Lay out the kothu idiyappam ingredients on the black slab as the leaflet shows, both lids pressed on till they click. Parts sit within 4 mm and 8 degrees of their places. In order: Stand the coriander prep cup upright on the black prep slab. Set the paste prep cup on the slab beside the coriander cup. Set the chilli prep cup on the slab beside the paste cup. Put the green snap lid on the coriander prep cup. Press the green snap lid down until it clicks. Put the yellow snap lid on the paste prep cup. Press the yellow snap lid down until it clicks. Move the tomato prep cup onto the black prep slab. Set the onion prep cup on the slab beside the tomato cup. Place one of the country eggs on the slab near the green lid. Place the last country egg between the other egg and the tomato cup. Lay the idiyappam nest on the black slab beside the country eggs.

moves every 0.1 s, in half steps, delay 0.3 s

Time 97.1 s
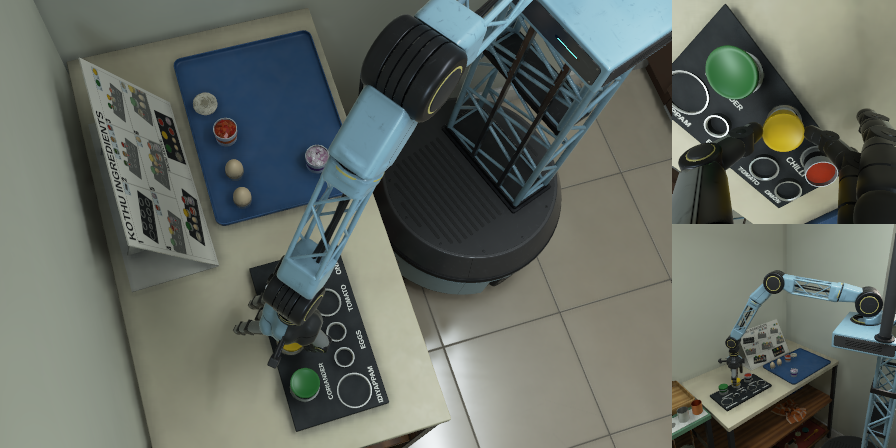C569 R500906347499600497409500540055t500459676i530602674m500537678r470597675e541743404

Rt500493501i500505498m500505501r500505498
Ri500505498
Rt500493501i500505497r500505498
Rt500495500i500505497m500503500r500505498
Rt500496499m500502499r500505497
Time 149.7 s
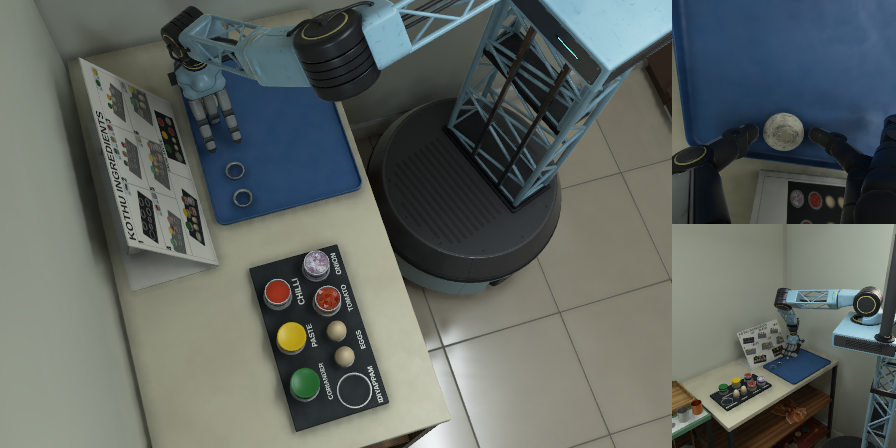C569 R448919489503600501539500408066t500454672i530625657m500544674r470625657e516777431

R501506503m500496496
R501506503t500503503i500499501m500500501r500499501
Rt500495510i500495504m500497501r500495504
Rt500493510i500493506r500493506
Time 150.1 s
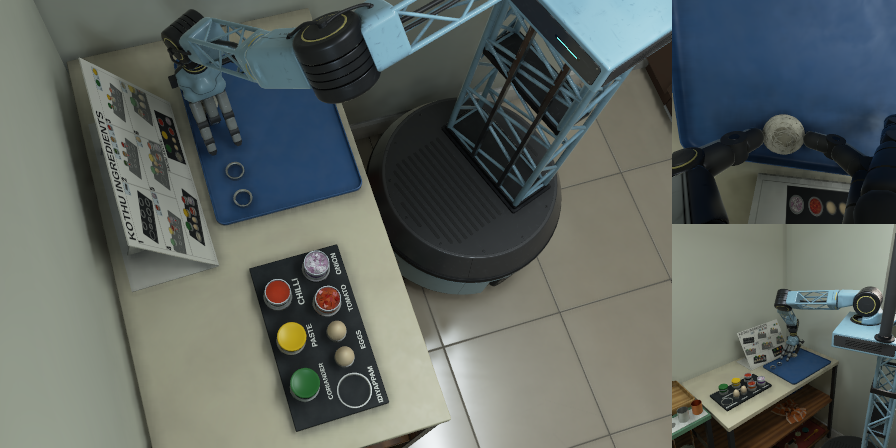C569 R448921489503600502540500408047t500464659i530625657m500534661r470625657e516779431

Ri500493506m500495500r500492506
Rt500501499i500492506m500494496r500492506
Rt500501497i500492506r500492506
Ri500492506m500496497r500493505
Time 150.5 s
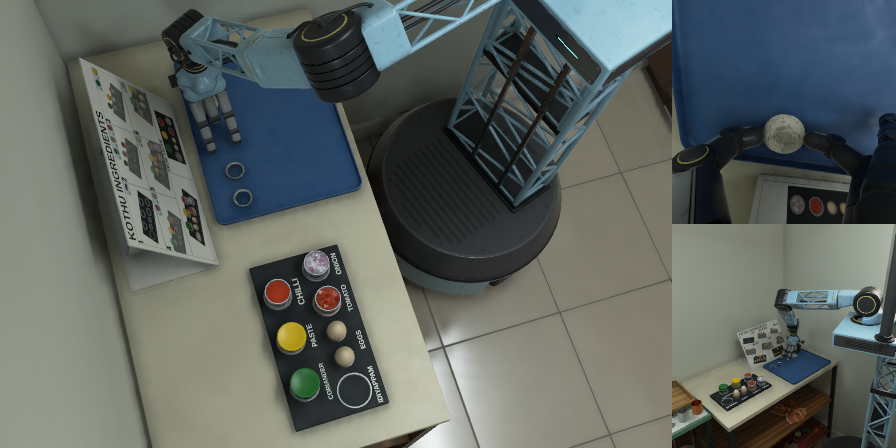C569 R448920489503600502540500408049t500462665i530620661m500534662r470620661e516779431

Rt500501498i500492505r500493505
R502496501i500494504r500492505
R502484501t500503498m500496500r500492505
R501466498t500503497i500495503r500492505e505478487
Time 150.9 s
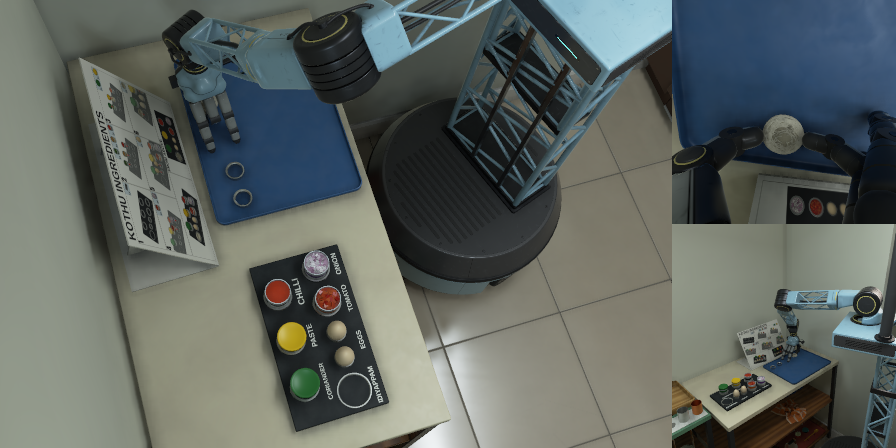C569 R448921489503600502540500408047t500462663i530612667m500532660r470613666e517779431

R505446489500502500500m500495499e513466475
R512428471500506500500t500502497m500496499
R524420454500508500500t500499498i500520485m500501501r500521485
R531420437500512500500t500502498m500503501
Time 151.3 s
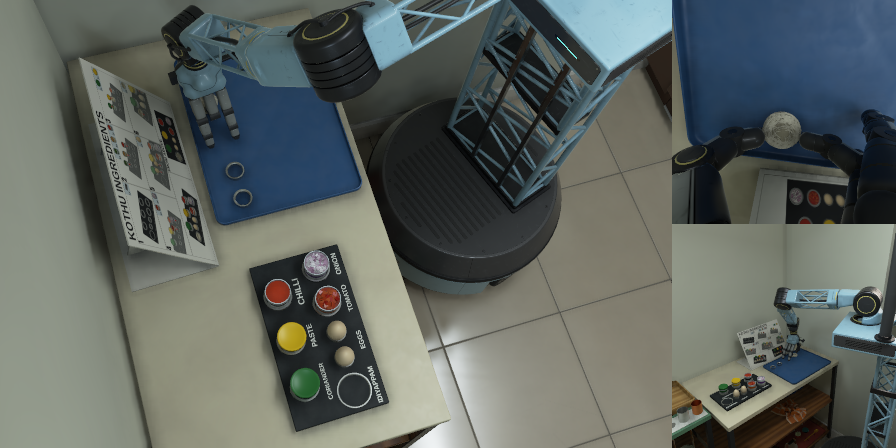C569 R448916488503600501540500408041t500464661i530606671m500529660r470604671e517777430

R537432429501514498500t500503499i500516489m500503501r500516489
R526460450501510498500i500507494r500507494
R509486480
R500502500
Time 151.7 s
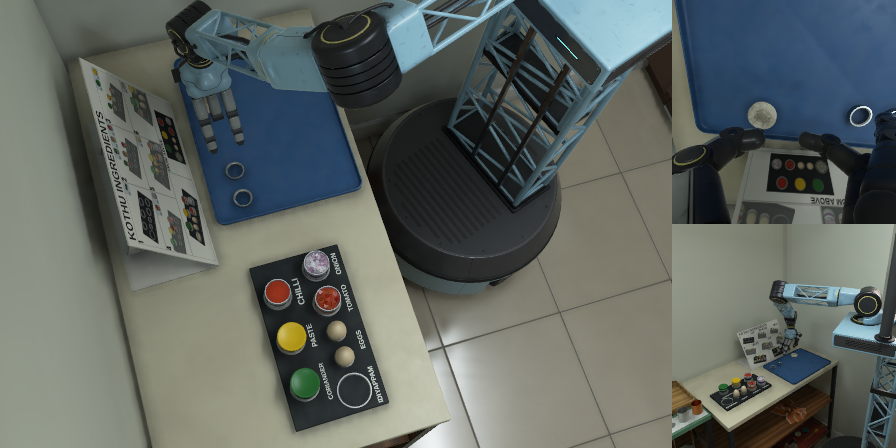C569 R455898476502600501532500405040t500466658i530623658m500529660r470622659e526761417

R499500502500500500500i500504497m500501500
R498498506500498500500t500496500m500505500
R490498513500496500500t500493504i500503497m500508504
R478508532500494500500t500490509m500510509
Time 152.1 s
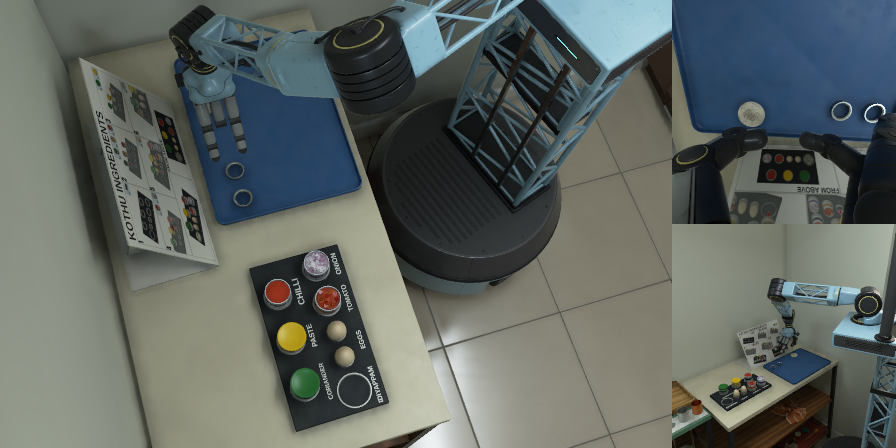C569 R456897474503600501530500405038t500468658i530621660m500529660r470625657e528759415

R468520545500492500500t500489513m500510513
R465530552501490498500t500492511m500508511
R464536550501490498500m500504506
R473534538500492500500t500498503
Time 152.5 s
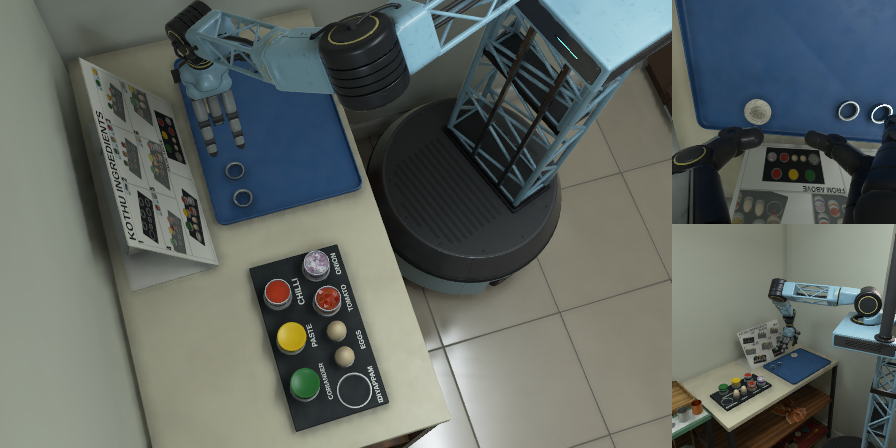C569 R453897478502600501533500406054t500461663i530625657m500538666r470625657e526760418

R484528523499494502500t500497502
R493516510t500499500
Rt500501499
hold
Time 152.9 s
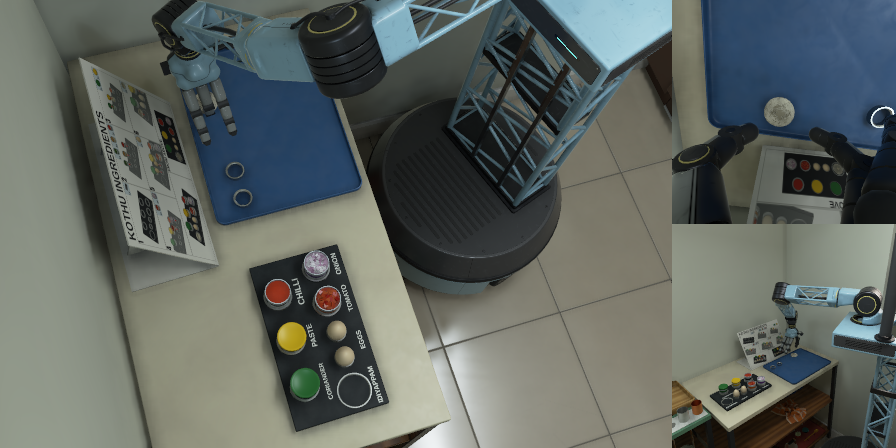C569 R446905487504600502539500408067t500454673i530625657m500544674r470625657e518768427

hold
hold
R503510503
R505522504
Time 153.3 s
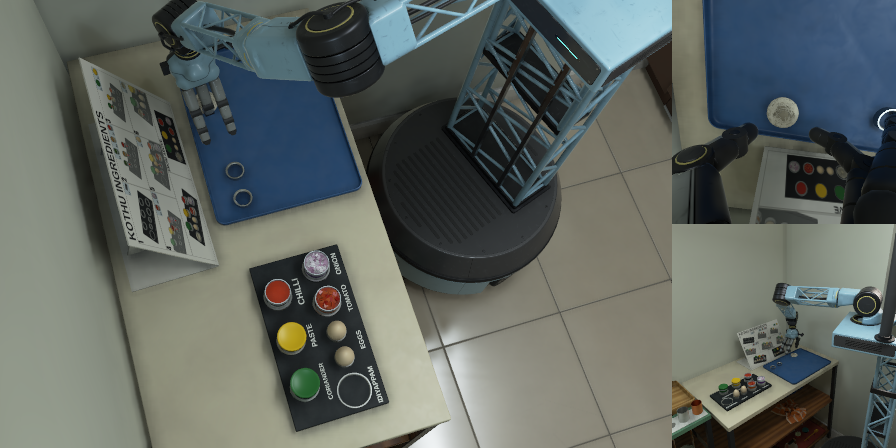C569 R446906488503600502540500408067t500454673i530625657m500544674r470625657e517769428

R508538506
R508546506
R508546506
R505536504
R504524502
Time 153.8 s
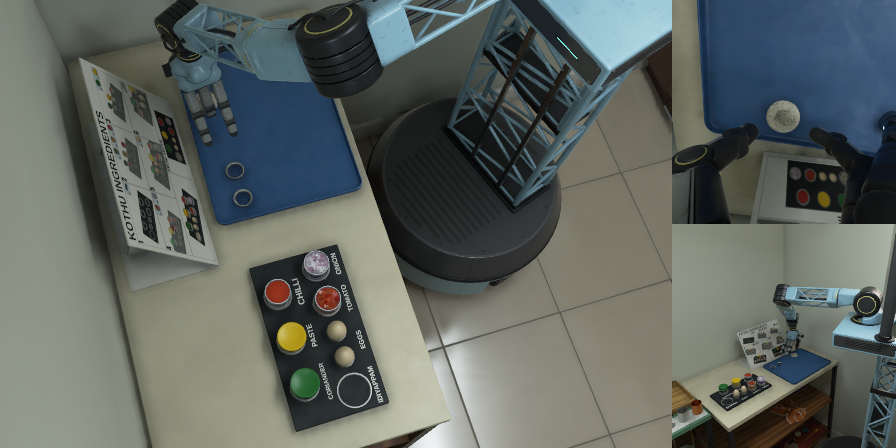C569 R447910488503600502540500408067t500454673i530625657m500544674r470625657e517772429

R503516499
hold
R500506500
hold
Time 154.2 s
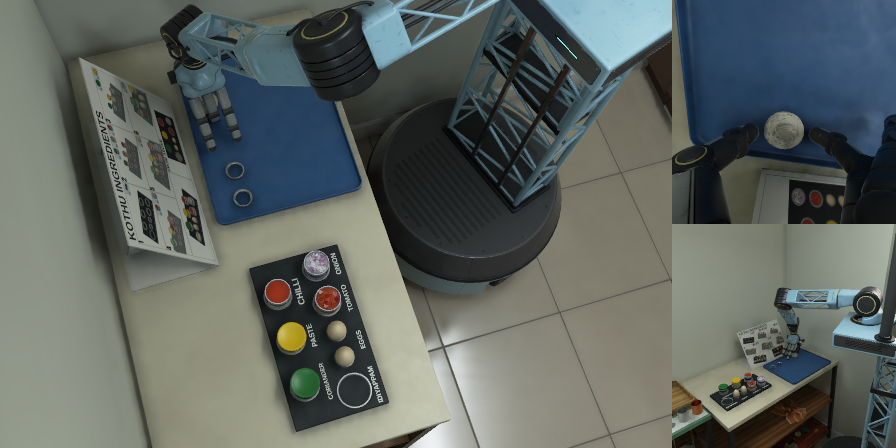C569 R448918489503600502540500408067t500454673i530625657m500544674r470625657e516777431

hold
R500508500t500501497m500498497
R500512500t500505492m500495492
R500514500t500509487m500491487
R501512498t500512488m500490489
R501510498t500510492m500496494
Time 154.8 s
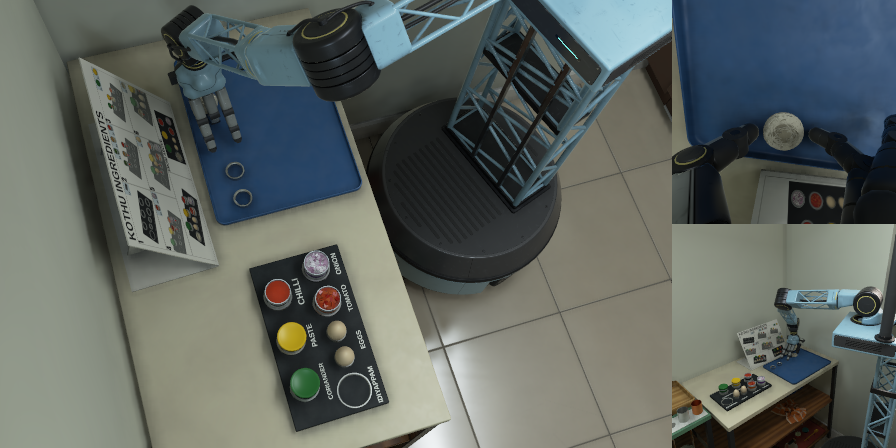C569 R448919489503600501540500408067t500454672i530625657m500544673r470625657e516777431

R502506501t500505499m500500501
Rt500498508i500497503m500497501r500497503
Rt500493510i500493506m500495500r500493506
R500504500i500493506m500494499
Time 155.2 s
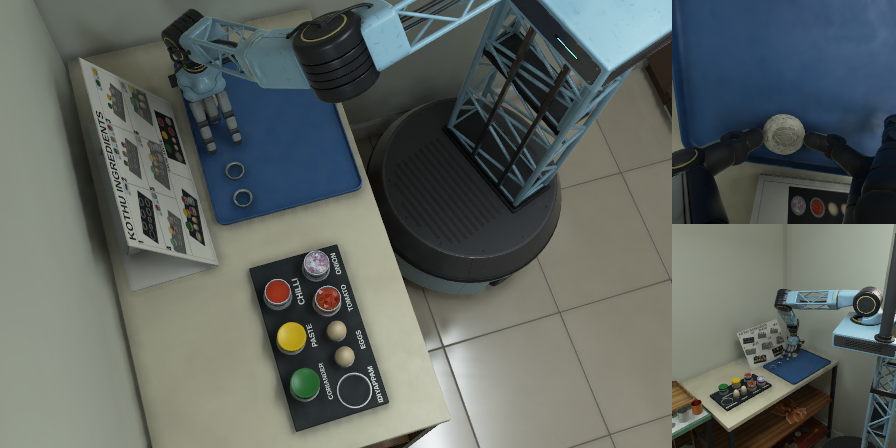C569 R448921489503600502540500408047t500465659i530625657m500535661r470625657e516779432

Rt500498504i500492506m500492496r500493506
Rt500501498i500492506r500492506
Ri500492506m500495497r500492506
Rt500501497i500492505r500495503
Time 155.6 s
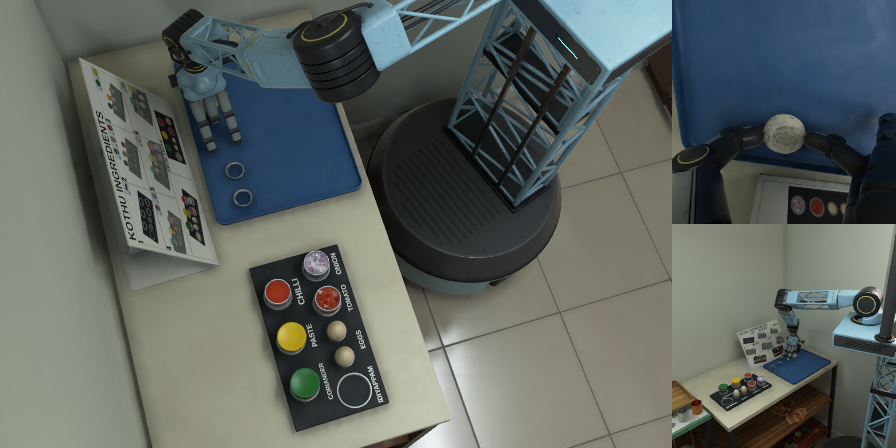C569 R448921489503600502540501408049t500462665i530620661m500534662r470620661e516779431

R501504503i500492505m500496499r500495503
R501502503i500493504r500494504
R501500503t500503498i500492505m500495500r500492505
R498498504t500504497i500492505r500492505
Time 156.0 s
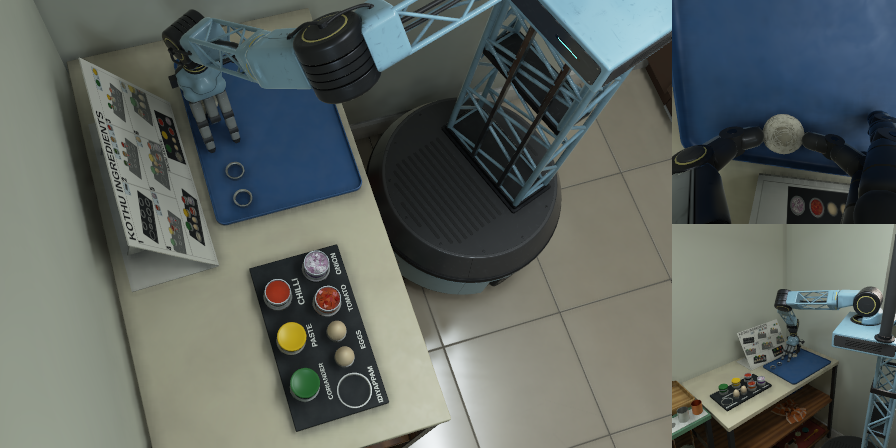C569 R448921489503600502540501408047t500462663i530611667m500532660r470614666e516779431

R498498504
Rt500504497m500496499r500493504
Rm500495499r500493504
hold
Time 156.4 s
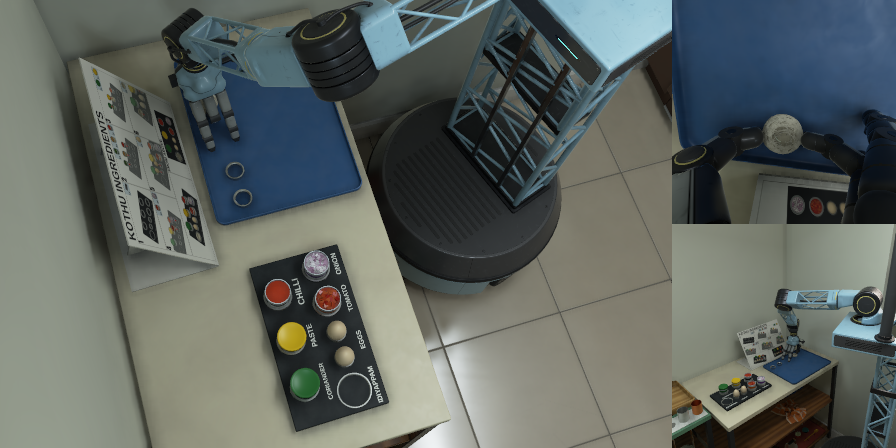C569 R448921489503600501540499408045t500463661i530606671m500531660r470610668e516779432

R501502503t500502498r500493504
hold
hold
R501496503
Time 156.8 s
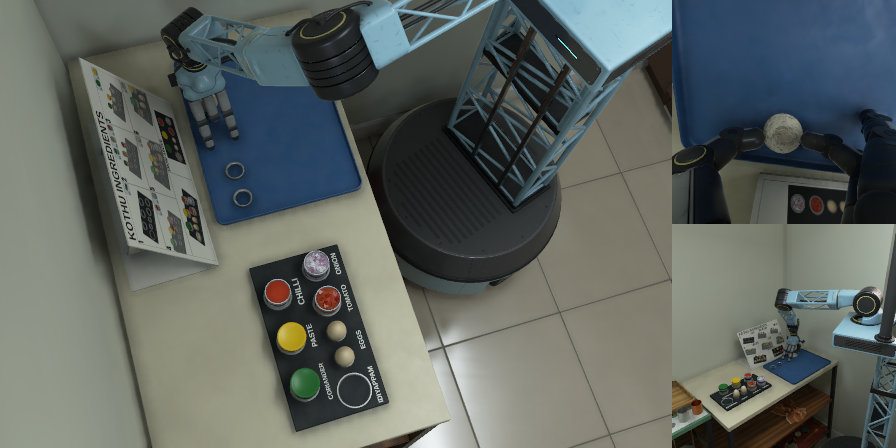C569 R448920489503600500540499408043t500464660i530604672m500530661r470607670e516779432

R501490503
R499486502
R500484500
R500482500
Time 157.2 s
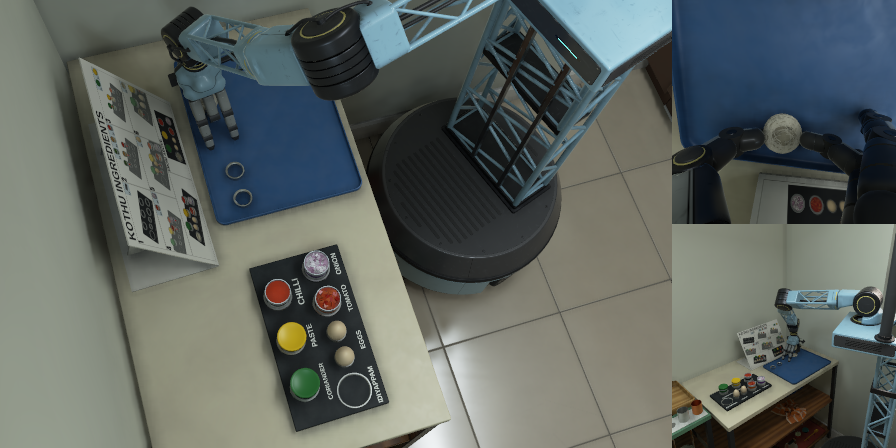C569 R448920489503600500540499408042t500464659i530603672m500530661r470605671e516778432

R500482500t500503498i500499500m500495498
R500480500
R500480500
R500486500
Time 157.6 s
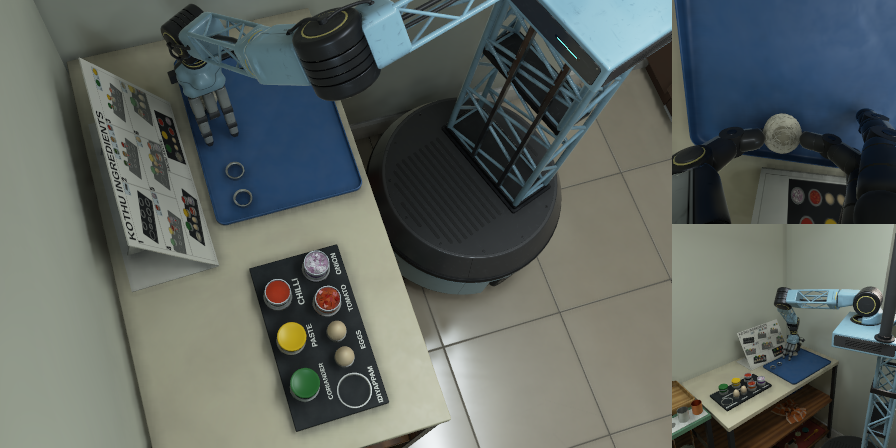C569 R448917489503600501540500408042t500464659i530601673m500529661r470601674e516776431

hold
hold
R502484494
R506466485500502500500
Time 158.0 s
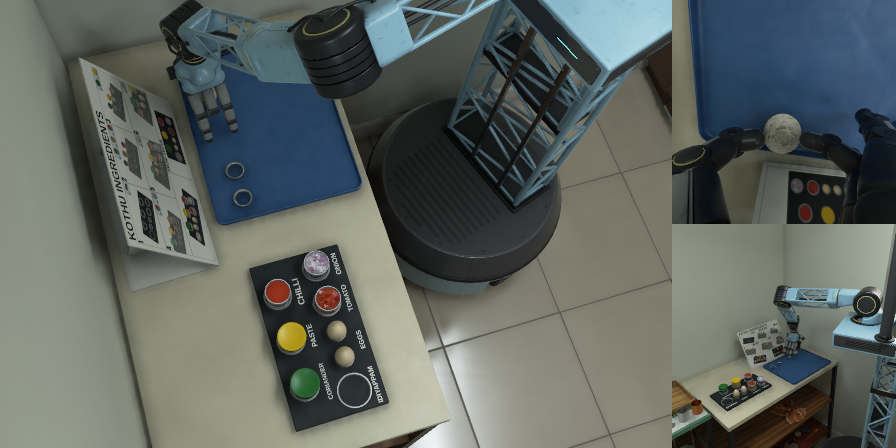C569 R448913489503600502540500408041t500465658i530600674m500529661r470601674e517773430

R518448462500506500500
R530444439501510498500
R540444417500512500500
R545452408500514500500e561458428
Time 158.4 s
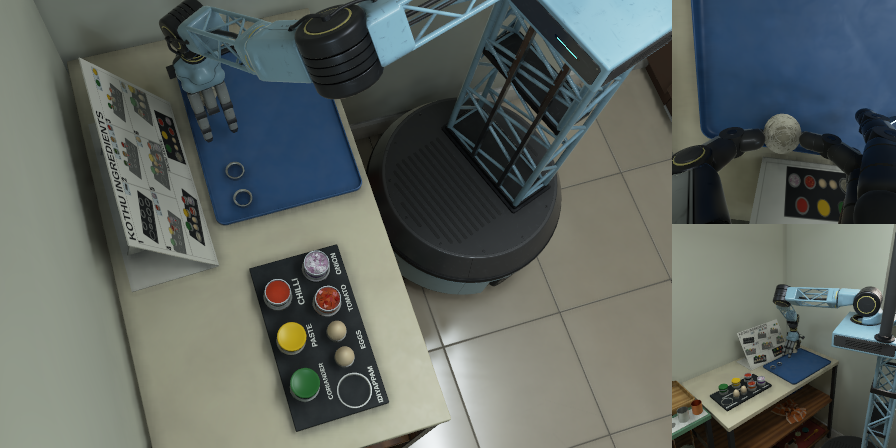C569 R448910488503600501540500408041t500465658i530600674m500529661r470601674e518770428

R548460403501516498500
R548468401501516498500
R549474399501514498500
R549474399500514500500t500502500m500495497
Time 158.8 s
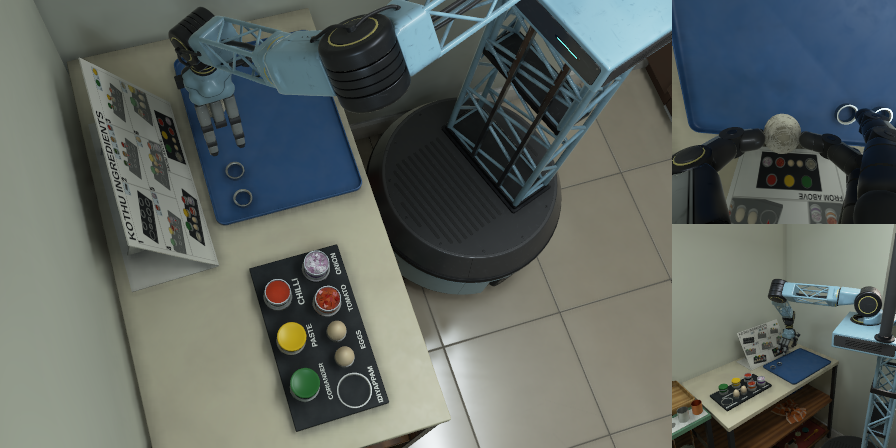C569 R456899472502600501532500405041t500465658i530600673m500529661r470601674e528760415

R550478397500516500500
R550480397501516498500
R550484397499516497500
R550486397498514499500e573486457
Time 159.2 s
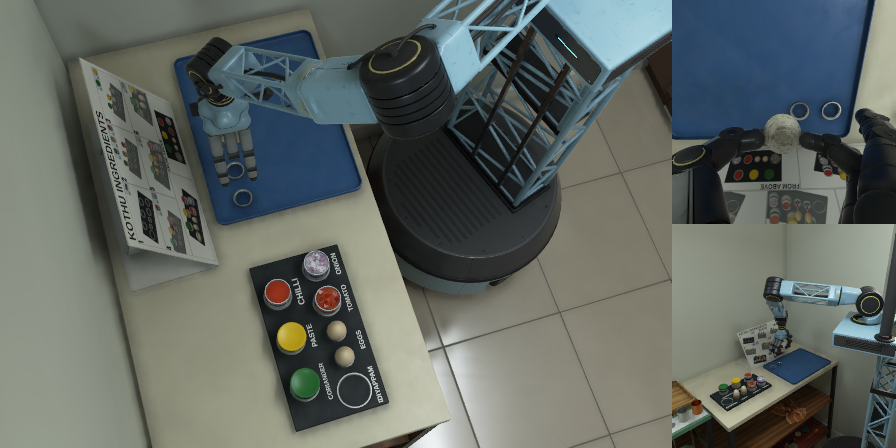C569 R466893451503600501521501402040t500465658i530600673m500529660r470601674e542753402

R550488397500514500500
R553490396500516500500
R551490396500516500500
R550492397499514497500
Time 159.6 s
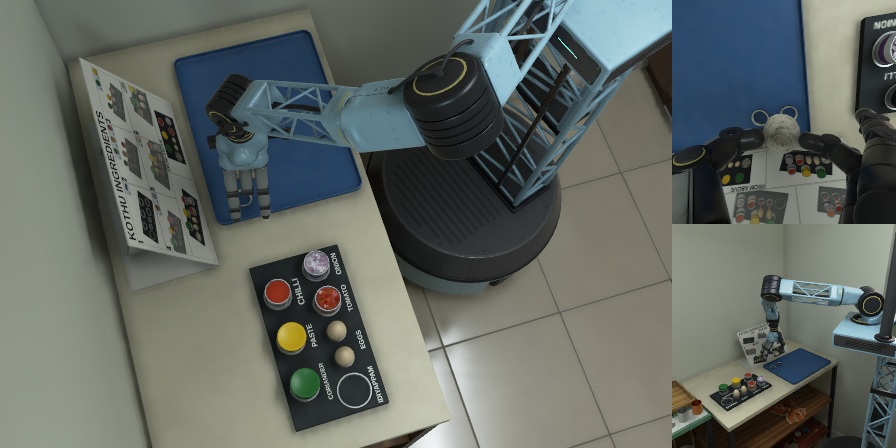C569 R477889430503600500509500400040t500464658i530600673m500528659r470601674e558748392

R550494397499514497500
R550496397500516500500
R551500396500516500500
R551500396498514499500
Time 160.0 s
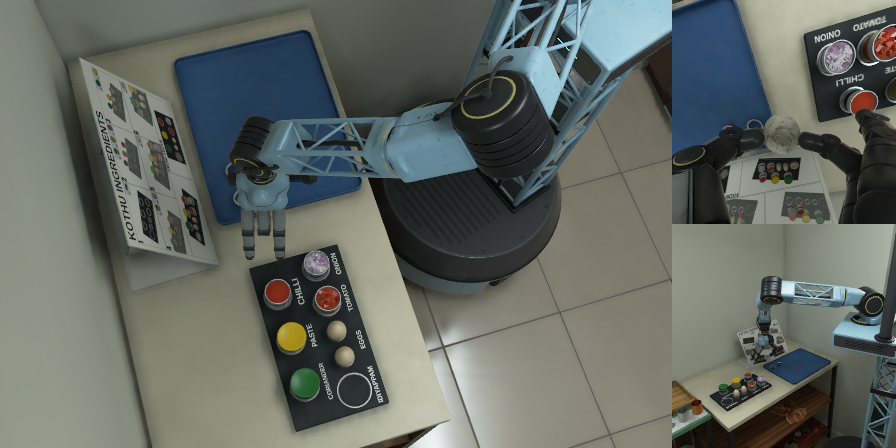C569 R489887405504600500496501400040t500464658i530600673m500528659r470601674e577746383

R550504397498514499500
R550504397500516500500
R553508396500516500500
R551510396499514502500
